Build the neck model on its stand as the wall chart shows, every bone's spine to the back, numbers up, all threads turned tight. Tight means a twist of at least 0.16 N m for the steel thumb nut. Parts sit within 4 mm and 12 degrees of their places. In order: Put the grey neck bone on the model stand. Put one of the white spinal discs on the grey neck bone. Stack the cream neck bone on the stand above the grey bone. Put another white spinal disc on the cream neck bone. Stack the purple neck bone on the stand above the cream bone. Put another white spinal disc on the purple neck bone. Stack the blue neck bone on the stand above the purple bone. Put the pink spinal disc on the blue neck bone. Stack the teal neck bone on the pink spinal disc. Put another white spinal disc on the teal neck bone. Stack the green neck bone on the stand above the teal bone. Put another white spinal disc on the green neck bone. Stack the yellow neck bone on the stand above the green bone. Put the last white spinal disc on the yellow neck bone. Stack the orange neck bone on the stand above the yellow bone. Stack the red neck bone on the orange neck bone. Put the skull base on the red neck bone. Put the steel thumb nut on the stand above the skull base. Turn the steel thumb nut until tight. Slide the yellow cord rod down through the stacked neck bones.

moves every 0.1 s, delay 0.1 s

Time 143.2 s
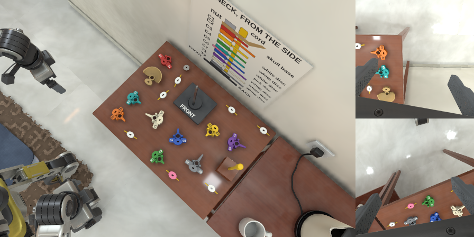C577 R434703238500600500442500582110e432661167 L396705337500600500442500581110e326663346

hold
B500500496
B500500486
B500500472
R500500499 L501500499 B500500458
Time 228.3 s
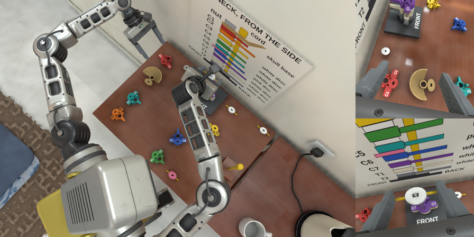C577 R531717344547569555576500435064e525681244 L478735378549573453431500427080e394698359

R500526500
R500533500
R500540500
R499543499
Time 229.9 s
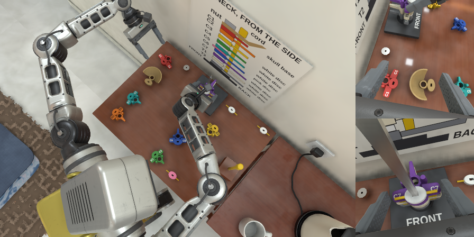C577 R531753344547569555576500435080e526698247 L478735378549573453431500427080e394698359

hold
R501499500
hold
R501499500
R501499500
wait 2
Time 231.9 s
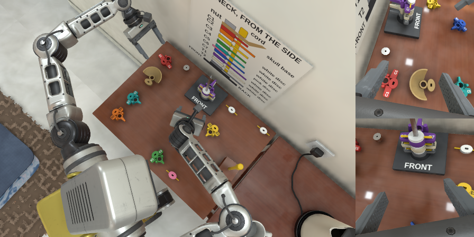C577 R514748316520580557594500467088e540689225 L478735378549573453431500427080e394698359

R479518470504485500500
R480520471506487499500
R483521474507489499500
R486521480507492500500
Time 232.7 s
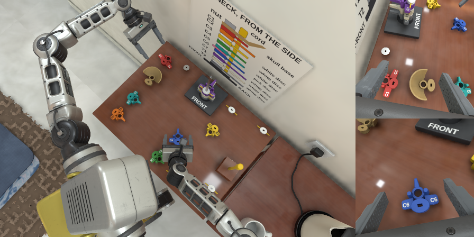C577 R500764296501570572600500499088e548706206 L478735378549573453431500427080e394698359

R500501500
hold
R500502500
R501512501500501500500e499508502
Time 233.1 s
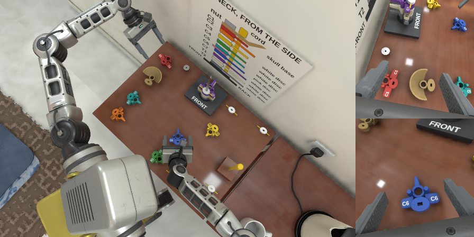C577 R501765296501570572600500499088e548706206 L478735378549573453431500427080e394698359

R501523502500502500500e498517503
R500525501e497520502
R500521500e497518500
R500515500e498513499
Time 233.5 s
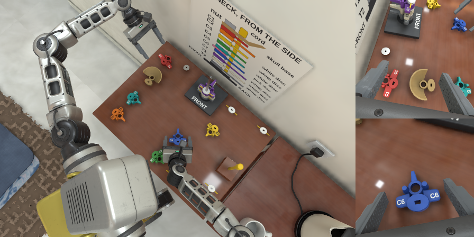C577 R501773297502570572600500497088e547712207 L478735378549573453431500427080e394698359

R500510500e499506500
hold
hold
R500500500
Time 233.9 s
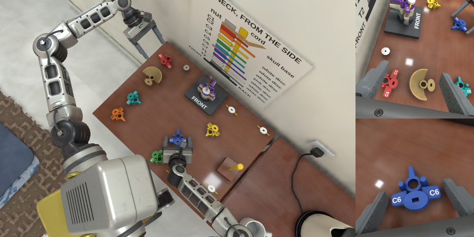C577 R501777297502570572600500497088e546716207 L478735378549573453431500427080e394698359

R500500500500500500471
hold
hold
hold
R500495500
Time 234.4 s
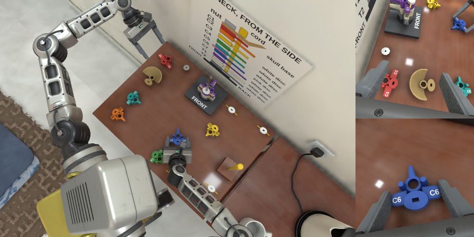C577 R501777297502570572600500498073e546716207 L478735378549573453431500427080e394698359

R500487500
R501477501
R503469503500502500500e503475503
R507464508499504500500e502468507
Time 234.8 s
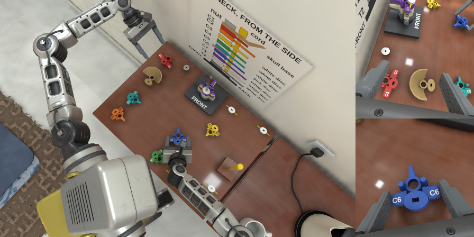C577 R501770297502570572600500497073e547709207 L478735378549573453431500427080e394698359

R512459514498506500500e500465510 Le500500500
R517456518498508500500e497465511
R520456520499510500500e495466511 Le499497499
R521456522500512500500e493468513
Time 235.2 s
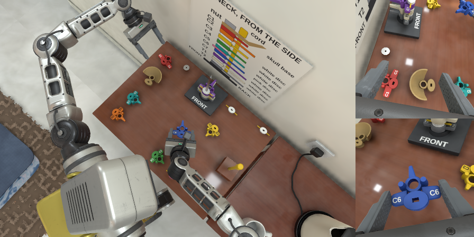C577 R506754302508571570599500488073e547697211 L478735378549573453431500427080e394698359

R522455522500514500500
R522455522501515499500
R522454521502516499500
R521454521502516499500e487475516
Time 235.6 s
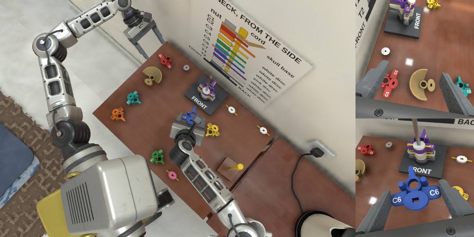C577 R515734312522571567595500469073e543685216 L478735378549573453431500427080e394698359

R521455522502515499500e485475517
R521457525502514499500
R521461530501513499500
R518469535501510499500
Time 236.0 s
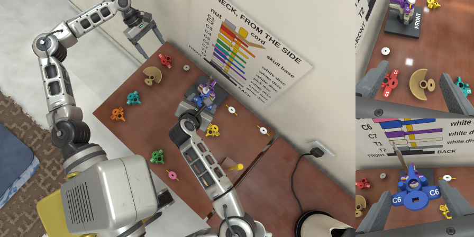C577 R526713324539569561584500446073e535673227 L478735378549573453431500427080e394698359

R514480539501508499500
R511491538500506500500
R508500533500503500500
R506506525500502500500
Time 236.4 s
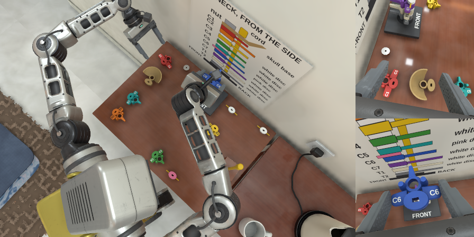C577 R531705340546569556577500437073e525674241 L478735378549573453431500427080e394698359

R504510515
R501509508
hold
hold
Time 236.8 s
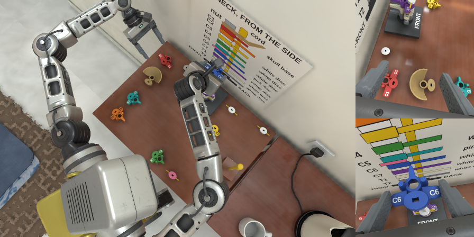C577 R532708346546569555576500435073e522676245 L478735378549573453431500427080e394698359

hold
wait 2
R500501500
hold
R500501500
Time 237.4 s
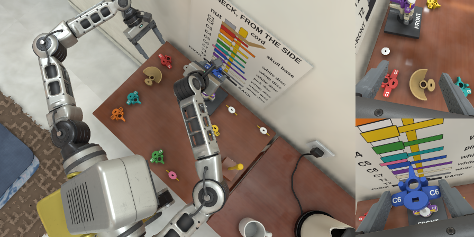C577 R532709346546569555577500436073e522676245 L478735378549573453431500427080e394698359

hold
hold
R500506500
R500512500
R500515500
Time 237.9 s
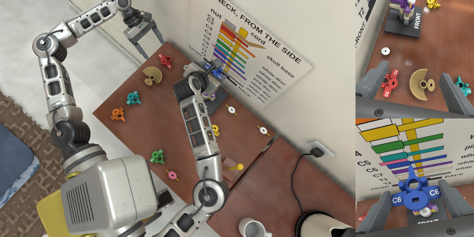C577 R532710346546569555577500436073e522677245 L478735378549573453431500427080e394698359

R500514500500501500500
R500516500
R499520500
R500524500
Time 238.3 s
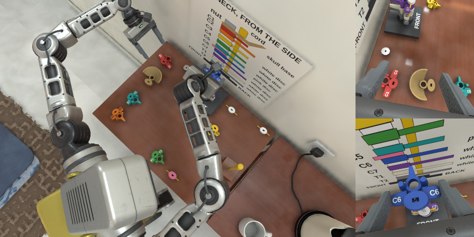C577 R532717346547569555576500435073e523680245 L478735378549573453431500427080e394698359

R500530500
R500537500
R499541500
R499540500
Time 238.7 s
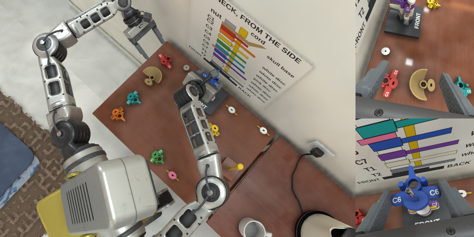C577 R532730346547569555576500435073e525686246 L478735378549573453431500427080e394698359

R499536500
R500531500
R500524500
R500517499
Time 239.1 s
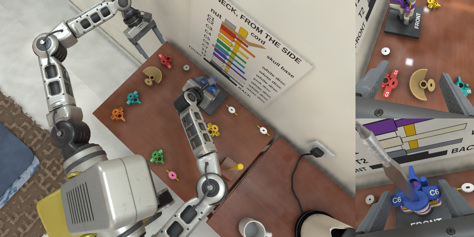C577 R532746346547569555576500435073e525694247 L478735378549573453431500427080e394698359

R500511499500500500515
R500506500
hold
R500500500
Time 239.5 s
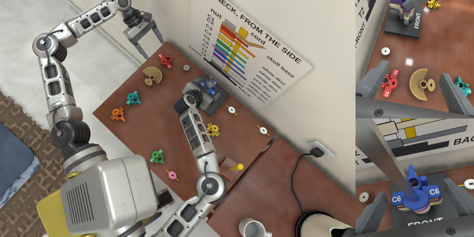C577 R532751346547569555576500435088e525697248 L478735378549573453431500427080e394698359

hold
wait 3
R494491493e503489496
R489482486500499500500
R486479483500496500500
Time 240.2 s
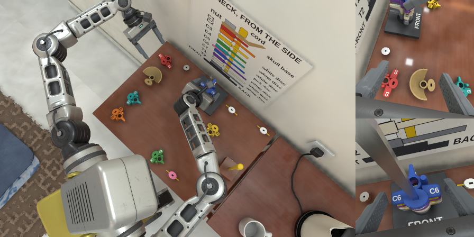C577 R530749344547569555576500435088e527693246 L478735378549573453431500427080e394698359

R486482484499493501500
R487488485499488501500
R489495485499483501492
R491500485498482501500
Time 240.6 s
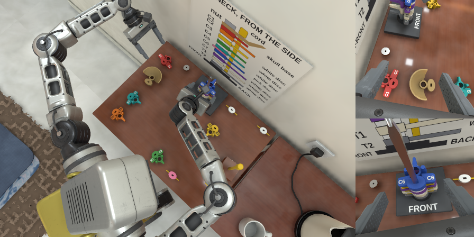C577 R525742338540570559583500444088e531689240 L478735378549573453431500427080e394698359

R491501485498482501500
R490502484499481501500
R491503483499481501500e512496477
R491504483498481500500e510496479
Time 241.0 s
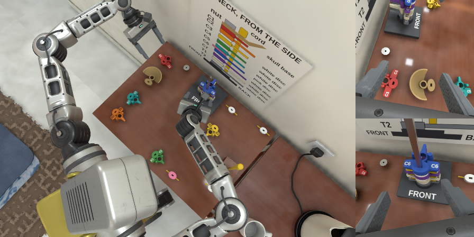C577 R521742331522572566595500469080e538689230 L478735378549573453431500427080e394698359

R490503483498482500500
R490504483498482501500
R491505483498481501500
R491505482498481500500
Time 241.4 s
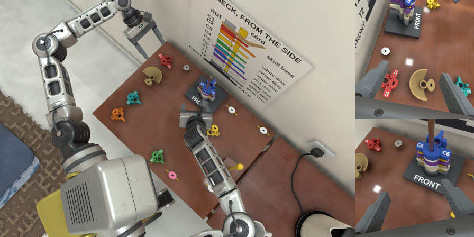C577 R517744322500574568600500500080e543688219 L478735378549573453431500427080e394697359

R491504482498482499500
R491504482498482500500
R490504482498481500500
R490504482499481499500
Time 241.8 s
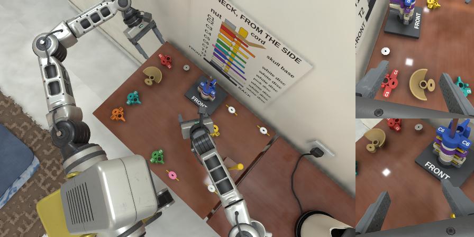C577 R513746314482576563596500527080e546691212 L478735378549573453431500427080e394697359

R490504482499481499500
R490503482498481499500
R490504482498481499500
R490504482499481499500
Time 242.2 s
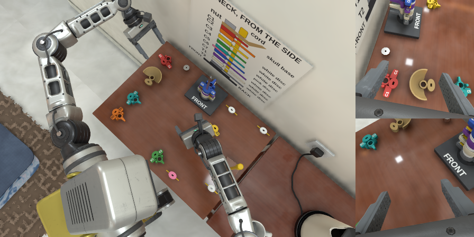C577 R509747307468577555586500550080e547695208 L478735378549573453431500427080e394697359

R490503482499481499500
R490503482499481499500
R490503483499482500500
R490503483499482500500
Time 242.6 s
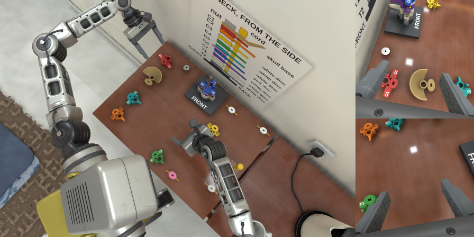C577 R504749298453578541566500575080e548701206 L478735378549573453431500427080e394697359

R490503482500481499500
R490503482500481500500
R491503482500481500500
R492504482500481500500
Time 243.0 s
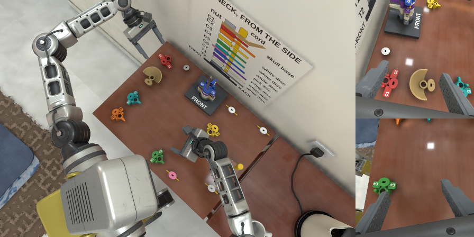C577 R500750291445579528546500589080e548703206 L478735378549573453431500427080e394697359

R493504483500482500500e499503504
R493504482500482501500e499502505
R493505482500482501500
R495506482500482501500
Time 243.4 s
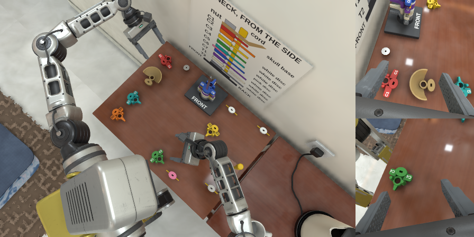C577 R497752283439578512519500598080e547705207 L478735378549573453431500427080e394697359

R495505482500481501500
R496506482499481502500
R497506482499482502500
R497506482499482502500
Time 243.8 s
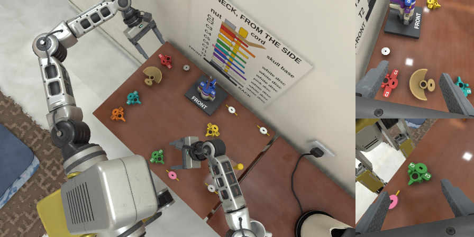C577 R495755274436577492487500599080e547709209 L478735378549573453431500427080e394698359

R497506483500481502500
R498507483499481502500
R498508483499482502500
R498508484499482502500
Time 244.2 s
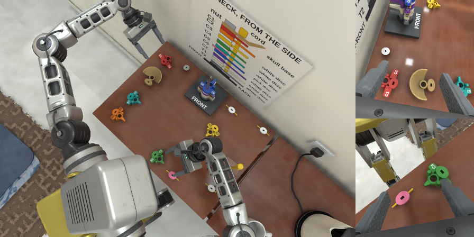C577 R494757268438575476463500593080e546710212 L478735378549573453431500427080e394698359

R499508485499482502500e497502510
R500508486498482502500e497500510
R500509487498483502500
R500509489498485502500
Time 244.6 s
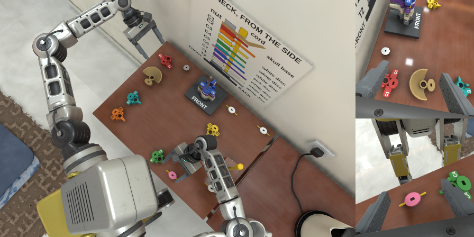C577 R493761260446572456437500577080e544712217 L478735378549573453431500427080e394698359

R501509492498487501500
R501507495499489501500
R501505497499492501500
R500503499
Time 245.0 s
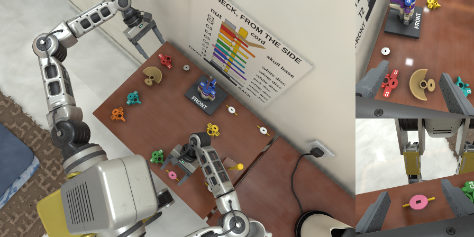C577 R494764257454570445423500564080e542714220 L478735378549573453431500427080e394698359

R500501499500499500500
hold
R500500500
R500502501
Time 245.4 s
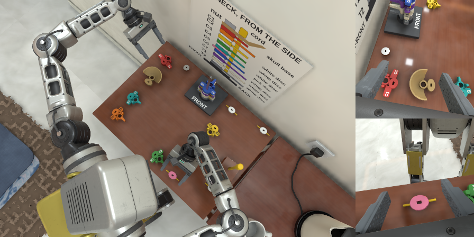C577 R494765257455569444422500563080e542715221 L478735378549573453431500427080e394698359

R500512500
R500523500
R500525500
R500521500
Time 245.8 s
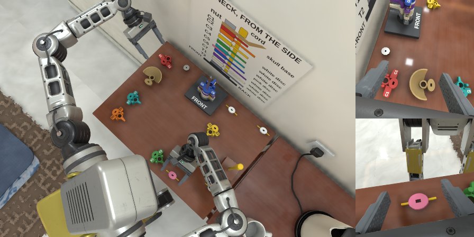C577 R494770257455569444422500563080e542717221 L478735378549573453431500427080e394698359

R500515500
R500510500
hold
hold
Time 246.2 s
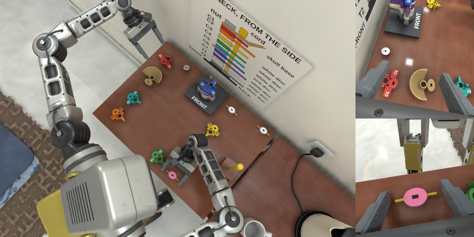C577 R494777257455569444422500563080e540721221 L478735378549573453431500427080e394698359

R501500500500500500471
hold
hold
hold
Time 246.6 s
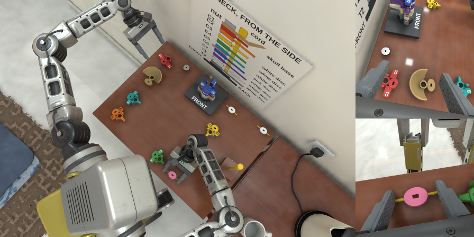C577 R494777257455569444422500563064e540721221 L478735378549573453431500427080e394698359

R500498500
R500491500
R500482500
R499479501500504499500
R499481503501508499500
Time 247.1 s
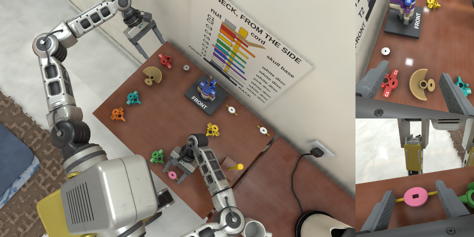C577 R494772257455570444423500563064e542718220 L478735378549573453431500427080e394698359

R498484506501513500500
R498486508501517499500e506491488
R498488511501518499500
R498488513501519499500
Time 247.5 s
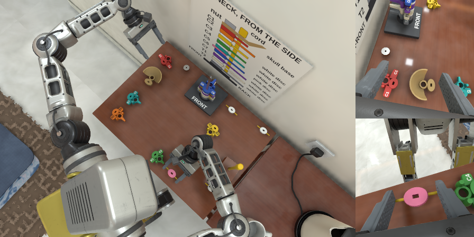C577 R493766259447571454435500576064e544715216 L478735378549573453431500427080e394698359

R499489513501519499500
R499489514501519498500
R499490515500519499500
R500490515500518499500
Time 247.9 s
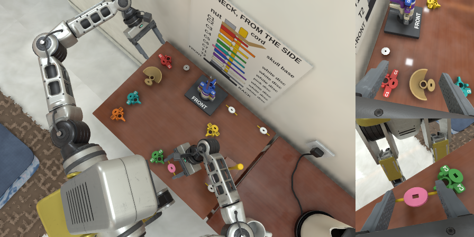C577 R492761265438573472459500591064e546713211 L478735378549573453431500427080e394697359

R501490516501518499500
R501490516501519499500
R501491516500519499500e503491491
R501491517500519499500
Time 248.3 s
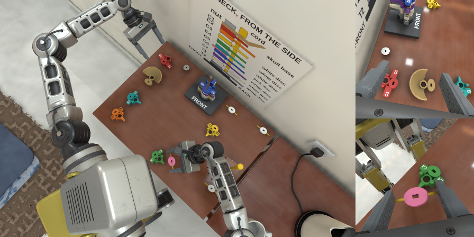C577 R493756273433574493490500600064e547710206 L478735378549573453431500427080e394698359

R502490517500519500500
R502490517500519500500
R503490517500519500500
R503490517501519501500
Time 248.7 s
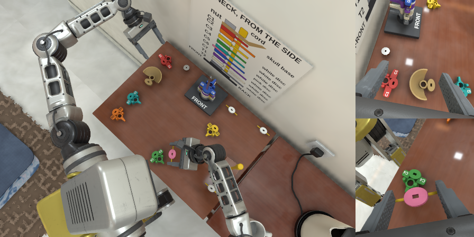C577 R493753279434574510515500599064e548708204 L478735378549573453431500427080e394698359

R503490517501519501500
R504490517501519501500
R505490517500518501500
R506490518501519501500
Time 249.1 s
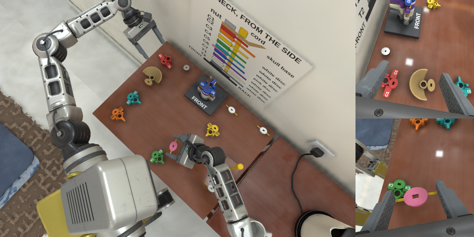C577 R495748287439574529543500590064e548705201 L478735378549573453431500427080e394698359

R506489518501519501500
R506489518501519502500
R507489518502518502500e500483499
R508489518502518502500e499481502
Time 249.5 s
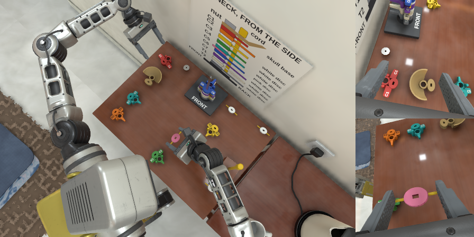C577 R497743296449572548569500572064e548699201 L478735378549573453431500427080e394698359

R509488518502519502500e499481501
R509489518502519502500e498482504
R510488518503519501500
R511487518503519501500
